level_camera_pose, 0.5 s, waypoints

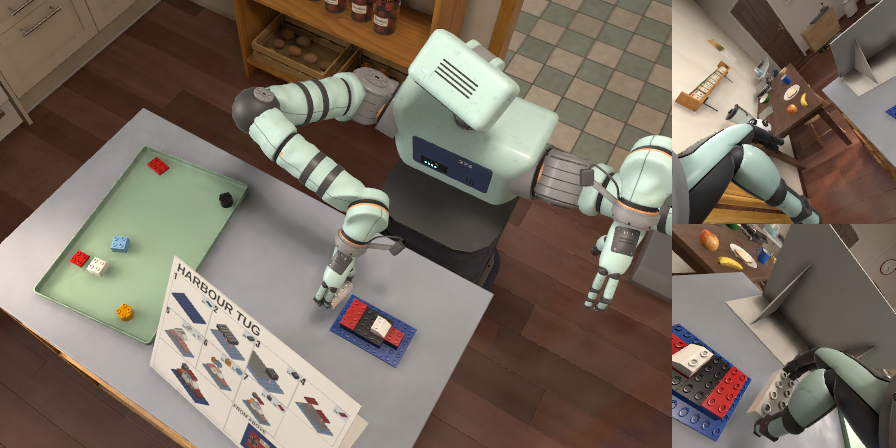R 7 1100 501, -2 100 1, -64 0 -77, 59, tips 13 3 105, 17 74 105, 3 74 105. L 420 864 419, 0 100 0, 28 0 96, 81, tips 13 10 103, 18 -89 104, 3 -90 105. Base. Camera 1199, 0 86 51, 100 0 0
R502775375498600501436500423059t500500500i500500500m500500500 L605716355500600500528500596081t500500500i500500500m500500500 B500500500

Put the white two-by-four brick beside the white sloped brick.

R516778366499600500449500414044t499514500i500492500m500494500
